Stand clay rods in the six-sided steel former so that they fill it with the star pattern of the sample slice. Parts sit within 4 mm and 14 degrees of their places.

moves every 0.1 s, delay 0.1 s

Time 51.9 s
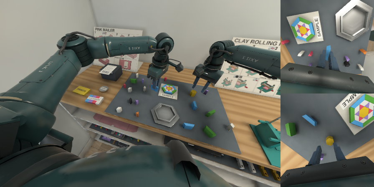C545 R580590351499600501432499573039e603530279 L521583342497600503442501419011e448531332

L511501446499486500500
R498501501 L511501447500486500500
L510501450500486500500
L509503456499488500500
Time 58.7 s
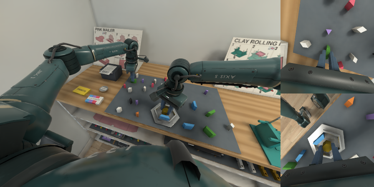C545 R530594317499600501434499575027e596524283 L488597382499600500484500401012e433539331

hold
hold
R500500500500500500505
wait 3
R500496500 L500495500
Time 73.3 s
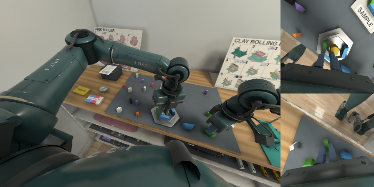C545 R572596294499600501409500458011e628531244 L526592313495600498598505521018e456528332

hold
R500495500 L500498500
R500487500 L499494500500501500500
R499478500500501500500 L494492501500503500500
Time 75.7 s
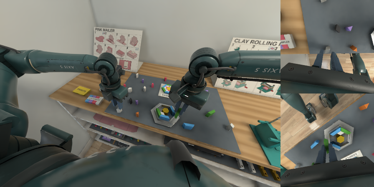C545 R539583309500600500427500569011e604517274 L473592322499600500585501447025e399533315

R492503504500509501500e492500506
R495501502500505500500
hold
R500500500
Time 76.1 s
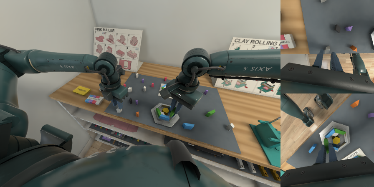C545 R536584311499600500434500575011e602517276 L473592322499600500585501447025e399532315

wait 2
R500504500 L500503500
R500508500 L500505500
R500510500 L501507500
R500510500 L501507500
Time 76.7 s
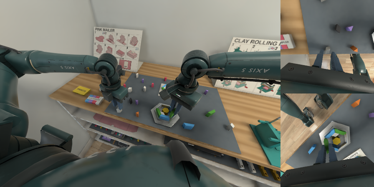C545 R536586310499600500434500575011e602519277 L473593322499600500585501447025e399533315

R499511500 L500507500
R499512501 L500506500
R499511501
R500509500 L500501500500500500486
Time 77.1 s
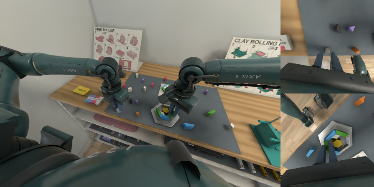C545 R536591311499600500434500575011e602521278 L473596322499600500585501447025e399534316

R500506500
R500504500
hold
hold
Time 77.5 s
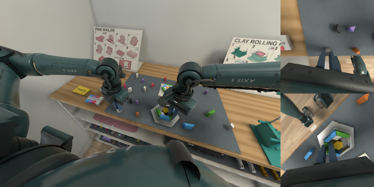C545 R536594311499600500434499575011e602522278 L473596322499600500585501447013e399534316

hold
hold
R500500500500500500505
hold
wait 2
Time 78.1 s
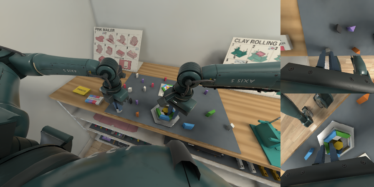C545 R536594311499600500434499575016e602522278 L473596322499600500585501447013e399534315

R500497500 L500496500
R500490500 L500487500
R504487501 L502478500
R510489501500502500500 L506471499500501500500
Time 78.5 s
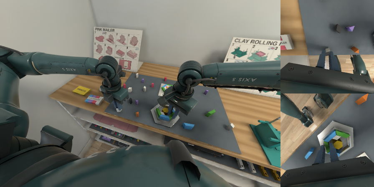C545 R536591311499600500434499575016e602521277 L473592322499600500585501447013e399532315

R521493502500504500508 L516473497500502501500
R534498504500506500500 L528483494500504501500e528485518
R545501506500508500500 L540492493500505500500e538486522
R551501506500510500500 L548498491500506500500
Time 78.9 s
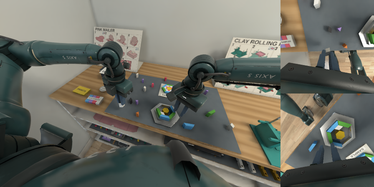C545 R548589312499600500439499579024e611521269 L483583320499600501582501443013e411526322

R554500506500510500500e524501471 L552500490500507500500
R554500506500510499500 L554500490500508500500
R552502506500509499500 L554500490500508499500
R548504505500508500500 L553501490500507499500
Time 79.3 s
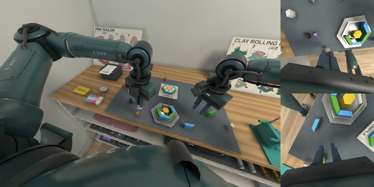C545 R571589315499600501452499588024e621523257 L506582316498600501576502435013e436524331

R538505504500507500500 L550502491500507499500
R525504503500505499500 L547503491500506499500
R513503502500503499500 L537503493500505499500
L524503496500504500500
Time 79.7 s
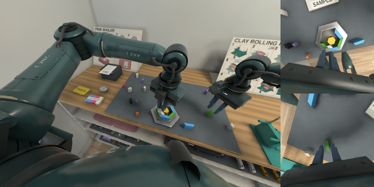C545 R586591317499600501460499592024e624525252 L527583312499600501569501427013e457525331

R500500500 L513502498
hold
hold
hold
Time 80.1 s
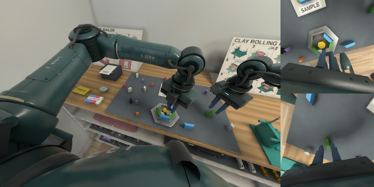C545 R586591317500600501461499592024e624525252 L532584311499600501567501426013e461525331

R500503500 L498502501
R500506500 L497504501
R500509500 L498505501
R500510500 L499504501
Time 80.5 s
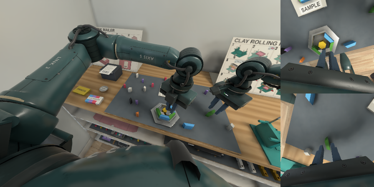C545 R586593317500600501461499592024e624526252 L532585311499600501567501426013e460526331

R500508500 L500505500
R500506500 L500507500
R500504500 L500511500499500500500e499504501
R500502500500500500486 L500514500498500500500e499505501
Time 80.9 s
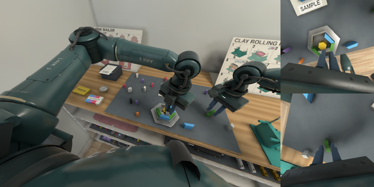C545 R586596317500600500461499592024e624527253 L532588312499600501567501426013e460527331

R500501500 L500512500498500500500
L500507500498500499500
hold
hold
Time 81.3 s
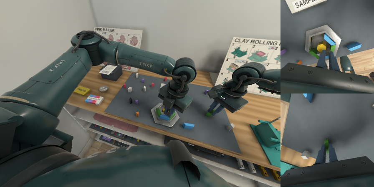C545 R586596317500600501461499592011e624527253 L531592312500600497567498426013e459529331

L500500499
hold
L500500500500500500505
hold
hold
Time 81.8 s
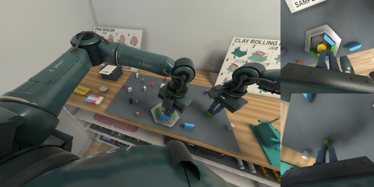C545 R586596317500600501461499592011e624527253 L531592311500600497567498426018e459529331

hold
R500499500
R500491500 L500496501
R499482500 L499492503
R498475501500501500500 L495492511500501500500
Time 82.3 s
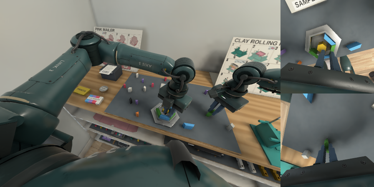C545 R586593317500600501461499592011e624526252 L531591312500600497567498426018e459528331

R495471502500502500500e497485500 L491495521500502500508
R487477502500505500500 L487497532500503500500
R480488503500508500500 L483499539501504500500
R475496504500509500500 L481501544501504500500
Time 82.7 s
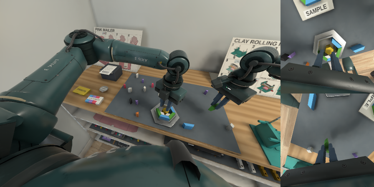C545 R582584317500600501466499594011e622521254 L527589323500600498564498423026e451529332

R472499505500511500500 L481501546501504500500
R470500505500512500500 L481500546501504499500
R470500505500512500500 L481500545501504499500
R469500505500512500500e484493518 L480500546501504500500
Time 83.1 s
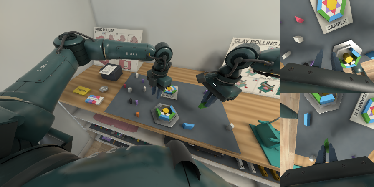C545 R570583319500600501483499598011e616519262 L518589343500600498559498420026e443531332

R469500505500511500500e482492518 L481500546501504500500
R470500505500511500500 L481500545501504500500
R470500505500512500500 L481500545501504500500
R470500505500512500500 L481500546502504499500
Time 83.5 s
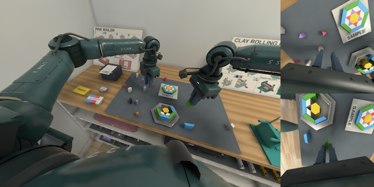C545 R556583322500600500500500600011e608516271 L509589363500600499554499416026e441532332

R470500505500511500500 L481500546502504499500
R470500505501511500500 L481500546501504500500
R471501505501512500500 L482501545501504500500
R472502504500511501500 L483504543502504500500
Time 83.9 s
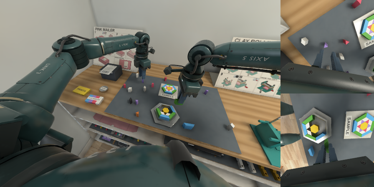C545 R543583324500600501518499598011e599515278 L501589383502600500549499413026e446534333

R475503504500509501500 L484505538502503500500
R482503503500507500500 L489505527501502500500
R490502502500504500500 L494504515501502500500
R495501500500502500500e495496502 L498502507
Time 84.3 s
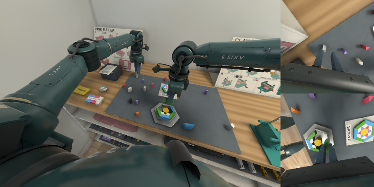C545 R533584325500600500531500595011e593516282 L495591397503600500546499411026e455536332

hold
hold
L500501500
hold
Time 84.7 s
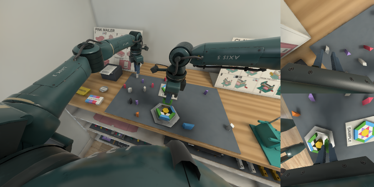C545 R532584325500600500532500595011e592515282 L494592398502600501545500411026e456537332

hold
R500504500 L500502500
R500508500500500501500 L500505500
R500510500 L500508500
R500510500 L500508500
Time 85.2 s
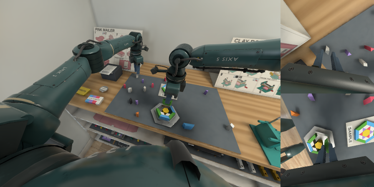C545 R532587325499600500532500595011e592517282 L494593398502600501545500411026e456538333

R500511500 L500507500
R501512500 L500505500
R501511499 L500503500
R500510500 L500501500500500500485
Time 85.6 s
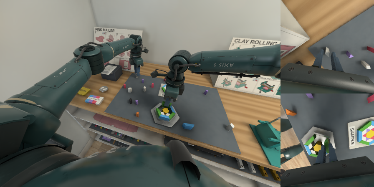C545 R533592325499600500532500595011e593519283 L494596398502600501545500411026e456539333

R500507501 L500501500
R500503500
R500501500
hold
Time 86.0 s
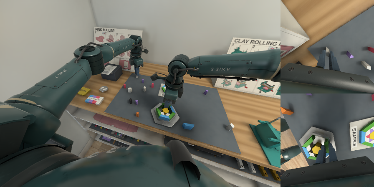C545 R533594325499600500532500595011e593520283 L494596398502600501545500411013e456539333

hold
hold
hold
R500500500500500500505
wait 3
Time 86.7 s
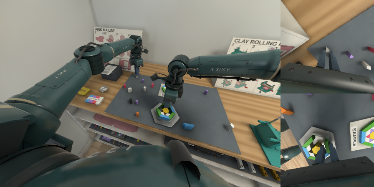C545 R533594325499600500532500595016e592520283 L494596398502600501545500411013e456539333

R500496500 L500495501
R500490500 L500487500
R503487501 L502478498
R509490504501502500500 L503471495500499500500
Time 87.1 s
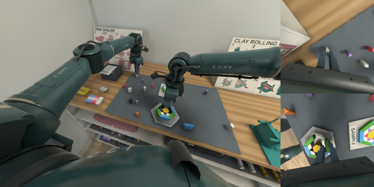C545 R533591325499600500532500595016e593518283 L495591398502600501545500411013e456536332

R519494508500507500509 L507474486
R531497513500511500500 L513483475500498500500
R540500518500513500500 L517492465500497500500
R546501520500515500500 L521497457500496500500
